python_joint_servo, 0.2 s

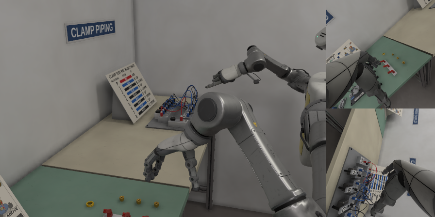R joints 22 77 7 126 -117 65 147, 565 -358 1078, 70 -42 -58, 52 85 1, 74, tips 9 -10 133, 17 113 134, 7 47 80, -11 44 71. L joints -12 70 48 135 81 -97 27, 402 528 1052, 0 0 -100, -100 0 0, 104, tips 9 10 133, 25 -112 135, 7 -113 135, -11 -113 131. Torso joints 650. Base. Camera 120 1146 1469, 43 -85 -32, -89 -45 -1
right.servo_j([0.378, 1.339, 0.114, 2.200, -2.036, 1.135, 2.561])
right.gripper.move(0.074)
right.move_thumb(0.009, -0.010, 0.133)
right.move_index(0.017, 0.113, 0.134)
right.move_middle(0.007, 0.047, 0.080)
right.move_ring(-0.011, 0.044, 0.071)
left.servo_j([-0.203, 1.219, 0.830, 2.353, 1.414, -1.685, 0.468])
left.gripper.move(0.104)
left.move_thumb(0.009, 0.010, 0.133)
left.move_index(0.025, -0.112, 0.135)
left.move_middle(0.007, -0.113, 0.135)
left.move_ring(-0.011, -0.113, 0.131)
torso.move(0.650)
base.move(0.000, 0.000, 0.000)

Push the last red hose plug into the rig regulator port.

right.servo_j([0.343, 1.355, 0.150, 2.200, -2.020, 1.128, 2.550])
right.gripper.move(0.073)
right.move_thumb(0.009, -0.009, 0.133)
left.servo_j([-0.203, 1.220, 0.829, 2.353, 1.413, -1.685, 0.469])
base.move(0.000, 0.000, -0.001)
